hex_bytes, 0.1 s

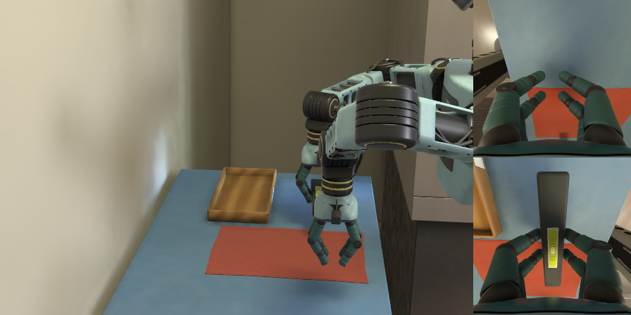R 198 678 1775, 0 100 0, 100 0 -6, 26, tips 19 -20 131, 19 22 131, -19 22 131, -19 -20 131. L 194 666 1415, 0 100 0, -99 0 13, 19, tips 19 18 131, 19 -18 131, -19 -18 131, -19 18 131. Base. Camera 754, 0 31 95, 100 0 0

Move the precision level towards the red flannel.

6D17C68088047FA81FE64800800800800800800800800800800800800804803802800800800D41800800800800800800800800800800800800800800800
